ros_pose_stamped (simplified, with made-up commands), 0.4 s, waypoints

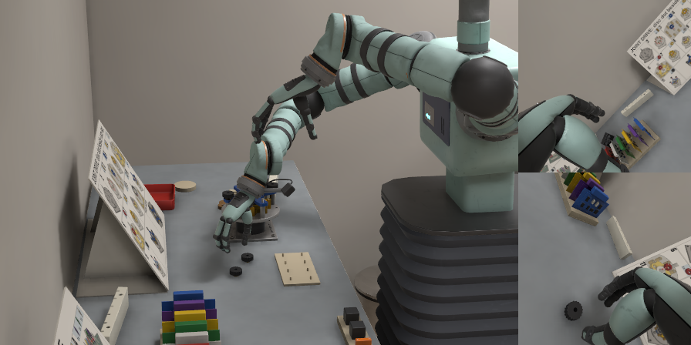R 503 -39 68, 0 -1 -100, 83 56 0, 38, tips 12 14 104, 17 65 106, 4 65 105. L 437 241 404, 0 0 -100, -100 0 0, 81, tips 13 10 103, 18 -89 104, 3 -90 105. Base. Camera 646 1688 859, -10 -94 -34, -99 11 0
right_pose: {position: {x: 0.5033, y: -0.0393, z: 0.0682}, orientation: {x: 0.468, y: 0.884, z: -0.005, w: 0.004}}
right_gripper: {position: 0.0382}
right_thumb: {thumb_x: 0.0123, thumb_y: 0.0139, thumb_z: 0.1044}
right_index: {index_x: 0.0173, index_y: 0.0647, index_z: 0.1058}
right_middle: {middle_x: 0.0037, middle_y: 0.0646, middle_z: 0.1054}
left_pose: {position: {x: 0.4367, y: 0.2405, z: 0.4039}, orientation: {x: -0.708, y: 0.707, z: -0.001, w: 0.000}}
left_gripper: {position: 0.0806}
left_thumb: {thumb_x: 0.0127, thumb_y: 0.0103, thumb_z: 0.1033}
left_index: {index_x: 0.0178, index_y: -0.0890, index_z: 0.1043}
left_middle: {middle_x: 0.0034, middle_y: -0.0895, middle_z: 0.1052}
base: {forward: 0.0000, left: 0.0000, turn_left: 0.000}

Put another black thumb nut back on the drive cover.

right_pose: {position: {x: 0.5039, y: -0.0223, z: 0.0607}, orientation: {x: 0.422, y: 0.907, z: -0.001, w: 0.001}}
right_gripper: {position: 0.0384}
right_thumb: {thumb_x: 0.0110, thumb_y: 0.0130, thumb_z: 0.1043}
right_index: {index_x: 0.0173, index_y: 0.0652, index_z: 0.1058}
right_middle: {middle_x: 0.0037, middle_y: 0.0645, middle_z: 0.1055}
left_pose: {position: {x: 0.4369, y: 0.2405, z: 0.4042}, orientation: {x: -0.707, y: 0.707, z: 0.000, w: 0.000}}
base: {forward: 0.0000, left: 0.0000, turn_left: -0.001}
